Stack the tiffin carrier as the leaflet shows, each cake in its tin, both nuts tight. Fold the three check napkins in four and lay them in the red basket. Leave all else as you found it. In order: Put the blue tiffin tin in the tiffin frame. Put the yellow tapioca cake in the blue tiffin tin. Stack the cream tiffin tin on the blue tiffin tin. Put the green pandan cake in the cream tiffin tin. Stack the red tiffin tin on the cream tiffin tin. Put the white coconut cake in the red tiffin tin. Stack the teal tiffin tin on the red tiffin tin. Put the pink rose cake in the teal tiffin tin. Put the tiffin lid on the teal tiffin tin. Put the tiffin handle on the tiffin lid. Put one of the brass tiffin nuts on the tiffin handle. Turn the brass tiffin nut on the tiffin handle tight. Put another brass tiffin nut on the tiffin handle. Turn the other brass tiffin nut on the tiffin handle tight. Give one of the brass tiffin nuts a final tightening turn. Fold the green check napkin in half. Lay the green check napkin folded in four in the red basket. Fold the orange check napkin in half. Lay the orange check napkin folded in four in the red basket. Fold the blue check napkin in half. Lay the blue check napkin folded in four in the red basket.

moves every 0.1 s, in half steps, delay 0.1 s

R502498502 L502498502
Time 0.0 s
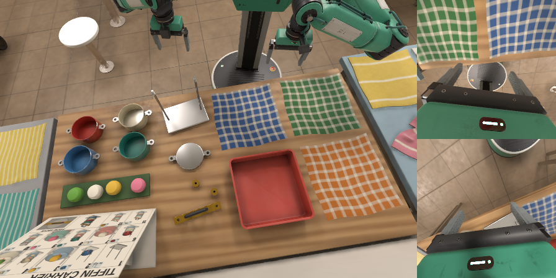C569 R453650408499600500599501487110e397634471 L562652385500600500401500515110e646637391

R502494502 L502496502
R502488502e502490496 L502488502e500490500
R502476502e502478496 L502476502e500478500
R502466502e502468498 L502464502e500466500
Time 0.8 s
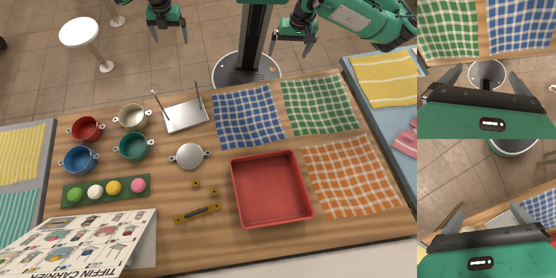C569 R453636408499600500599500486110e397623470 L562638385501600500401501515110e646625390

R502454502e502458496 L502454502e500458500
R502454502e502458496 L502456502e500458500
R502456502e502458496 L502456502e500458500
R502454502e502458496 L502456502e500458500
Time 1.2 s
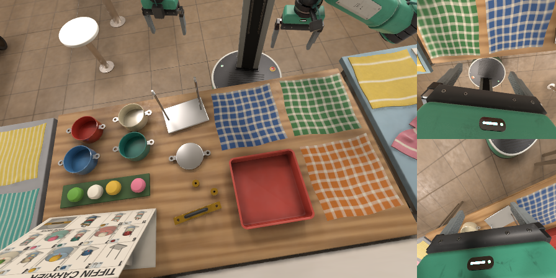C569 R453628408499600500599500486110e398614470 L562630385501600500401501515110e646616390

R502454502e502458496 L502454502e500458500
R502456502e502458496 L502456502e500458500
R504456502e502460496 L504456502e500460500
R502454502e502458496 L504456502e500458500
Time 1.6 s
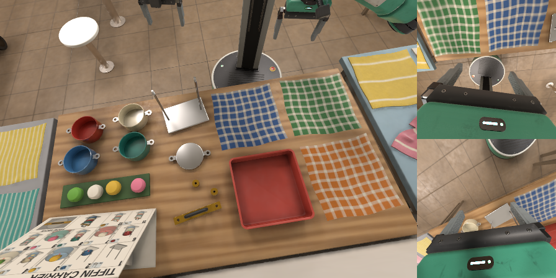C569 R453619408499600500599500486110e398605470 L562621385501600500401501515110e646607390

R502456502e502460496 L502458502e500460500
R502458502e502460496 L502458502e500460500
R502458502e502460496 L502458502e500460500
R502458502e502462496 L502460502e500462500
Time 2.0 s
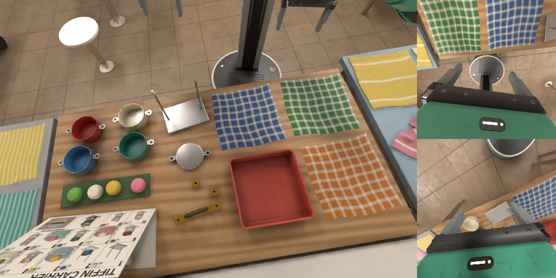C569 R453610408499600500599500486110e397596470 L562613385501600500401501515110e646598390

R504458502e502462496 L502460502e500462500
R504458502e502460496 L502458502e500460500
R502456502e502460496 L502456502e500458500
R502458502e502460498 L502460502e500460500
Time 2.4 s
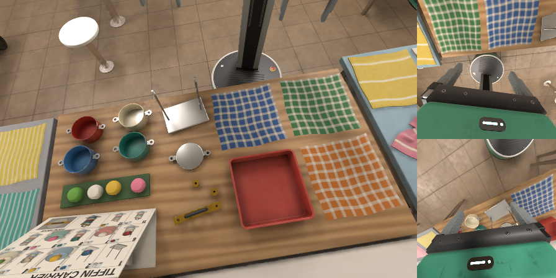C569 R453602408499600500599500486110e397588470 L562604385501600500401501515110e646589390

R502466502e500462502 L502468502e502464502
R502478502e500472502 L504478502e502476502
L504488504
hold
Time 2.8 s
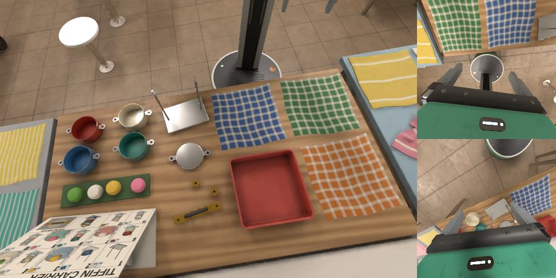C569 R453597408500600500599500486110e397582471 L562600385501600500401501515110e646584391

R502496502
hold
hold
L502498502
B503496502
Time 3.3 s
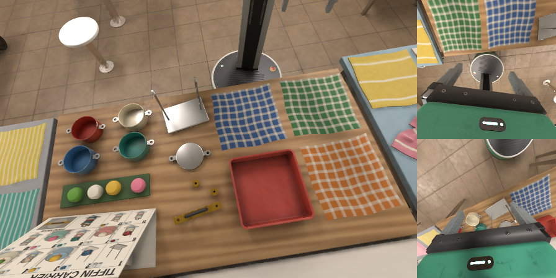C569 R453597408500600500599500486110e397582471 L562600385501600500401501515110e646584391

B508490505
B514481510
B520473514
B526465518
